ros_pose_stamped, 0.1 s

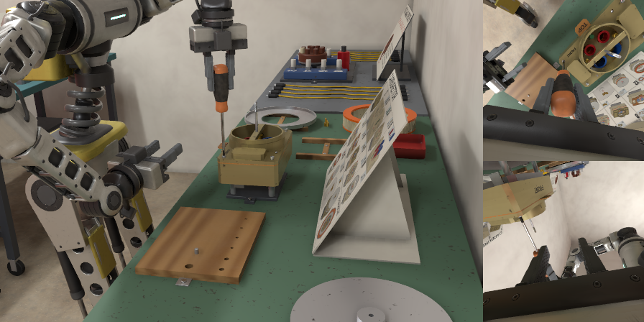R 267 -158 151, 25 96 15, -97 25 -1, 48. L 373 -86 274, 0 -1 -100, 86 52 0, 31. Base. Camera 694 -1163 529, -24 90 -36, 97 24 -4
right_pose: {position: {x: 0.2675, y: -0.1583, z: 0.1512}, orientation: {x: -0.402, y: 0.511, z: 0.462, w: 0.603}}
right_gripper: {position: 0.0482}
left_pose: {position: {x: 0.3733, y: -0.0859, z: 0.2736}, orientation: {x: 0.492, y: 0.871, z: -0.003, w: 0.002}}
left_gripper: {position: 0.0307}
base: {forward: 0.0000, left: 0.0000, turn_left: 0.000}

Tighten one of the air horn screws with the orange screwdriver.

right_pose: {position: {x: 0.2675, y: -0.1581, z: 0.1513}, orientation: {x: -0.401, y: 0.512, z: 0.462, w: 0.603}}
left_pose: {position: {x: 0.3733, y: -0.0858, z: 0.2761}, orientation: {x: 0.493, y: 0.870, z: -0.003, w: 0.002}}
left_gripper: {position: 0.0140}
